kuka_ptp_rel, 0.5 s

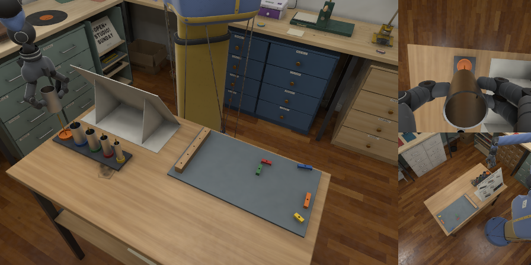R joints 101 107 -111 114 -81 -7 -40, 366 -756 202, 1 1 -100, -73 69 0, 42, tips 0 -34 159, 15 29 160, -15 31 160. Torso joints 923. Base. Camera 1317 -475 853, -68 22 -70, 28 96 3

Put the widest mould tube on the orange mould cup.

PTP_REL {A1 -1.46, A2 -0.09, A3 -1.03, A4 -0.66, A5 2.52, A6 -0.44, A7 -0.83}
GRIP(27.2)
SET_torso({t1 4.6})
SET_base({forward -0.1, left -0.1, turn_left -0.05})
